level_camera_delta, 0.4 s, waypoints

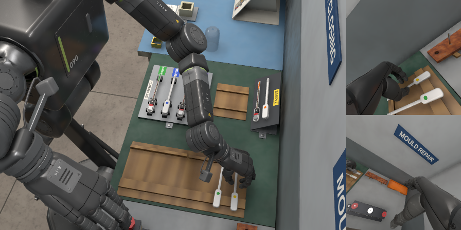R -132 609 272, 0 100 0, 93 0 -35, 96, tips 15 -12 123, 21 106 124, 4 106 125, -13 107 122, -28 104 102. L 185 1067 555, 4 100 -1, -99 4 16, 14, tips 15 -32 124, 24 -61 125, 6 -61 125, -10 -40 66, -21 -39 60. Base. Camera 1102, 0 80 60, 100 0 0

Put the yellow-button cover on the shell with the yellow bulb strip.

R500500500 L500523501500501500499t501500500m500500500r500500499l501500499 B500500500
